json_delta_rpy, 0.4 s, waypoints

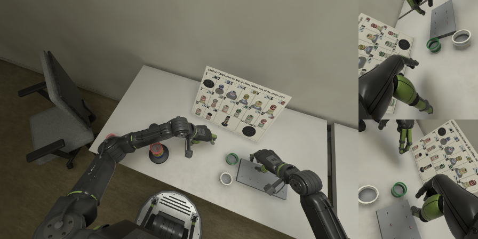R 464 -276 150, 0 1 -100, 74 67 0, 11, tips 15 28 124, 15 65 125, 7 44 74, -10 40 66, -22 40 59. L 485 -26 116, 0 0 -100, -47 88 1, 96, tips 15 12 123, 24 -106 124, 6 -106 125, -9 -40 66, -21 -39 59. Base. Camera 224 -10 877, 41 15 -90, 35 -94 0

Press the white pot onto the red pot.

{"right": {"position": {"x": 0.0, "y": 0.2, "z": 0.1}, "thumb": {"thumb_x": -0.1, "thumb_y": -0.1, "thumb_z": 0.0}, "index": {"index_x": -0.3, "index_y": 0.4, "index_z": 0.0}, "middle": {"middle_x": 0.0, "middle_y": 0.1, "middle_z": 0.2}, "ring": {"ring_x": 0.0, "ring_y": 0.0, "ring_z": 0.1}, "little": {"little_x": 0.2, "little_y": -0.1, "little_z": -0.7}}, "left": {"position": {"x": -76.0, "y": -129.9, "z": -20.3}, "rotation": {"roll": -0.1, "pitch": 0.2, "yaw": -9.8}, "thumb": {"thumb_x": 0.1, "thumb_y": 0.1, "thumb_z": 0.2}, "index": {"index_x": -0.1, "index_y": 0.0, "index_z": 0.2}, "middle": {"middle_x": -0.1, "middle_y": -0.6, "middle_z": -0.1}, "ring": {"ring_x": 0.0, "ring_y": -0.1, "ring_z": 0.0}, "little": {"little_x": 0.2, "little_y": -0.1, "little_z": 0.0}}, "base": {"forward": 0.0, "left": 0.1, "turn_left": 0.0}}
